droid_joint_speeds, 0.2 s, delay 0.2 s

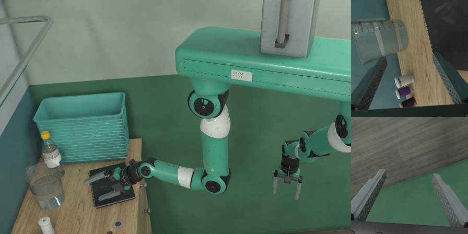R joints -29 37 19 0 -56 29, 335 -13 672, 0 0 -100, 0 100 0, 80. L joints 96 -10 105 158 35 -66, -93 618 869, -30 84 -46, 15 -43 -89, 80. Torso joints 302. Base. Camera -865 -127 1858, 74 37 -56, 41 -91 -6

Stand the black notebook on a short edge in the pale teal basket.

[0.02, -0.07, 0.15, -0.01, -0.09, -0.01, 0.00, -0.05, -0.02, -0.01, -0.12, 0.03, 0.16, 0.00, -0.001, 0.000, 0.000, 0.00]
